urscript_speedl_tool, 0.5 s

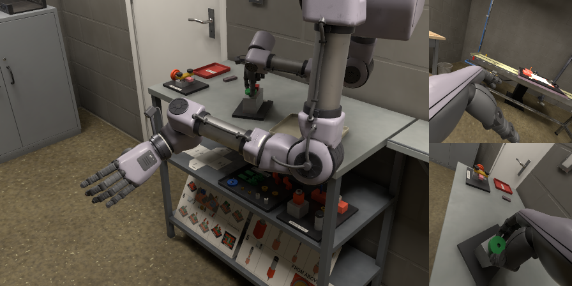R 109 635 1517, 0 100 -1, -13 1 99, 34, tips 15 22 124, 23 71 125, 5 71 125, -12 41 58, -27 39 53. L -281 558 856, -85 51 14, 23 13 96, 96, tips 15 12 123, 26 -105 124, 5 -106 125, -16 -106 122, -40 -102 103. Base. Camera 734, -2 49 87, 100 4 0

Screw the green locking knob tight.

speedl(in_tool([0.000, 0.000, -0.001, 0.01, 0.00, 2.11]), a=5) # right
rq_move(203) # right
set_thumb([0.001, 0.007, -0.003]) # right
set_index([-0.001, -0.004, -0.002]) # right
set_middle([0.000, -0.003, -0.001]) # right
set_ring([0.000, 0.003, -0.004]) # right
set_little([0.000, 0.001, -0.003]) # right
speedl(in_tool([0.000, 0.000, 0.000, 0.00, 0.00, 0.00]), a=5) # left
rq_move(0) # left
set_thumb([0.000, 0.000, 0.000]) # left
set_index([0.000, 0.000, 0.000]) # left
set_middle([0.000, 0.000, 0.000]) # left
set_ring([0.000, 0.000, 0.000]) # left
set_little([0.000, 0.000, 0.000]) # left
set_base([0.000, 0.000, 0.000])
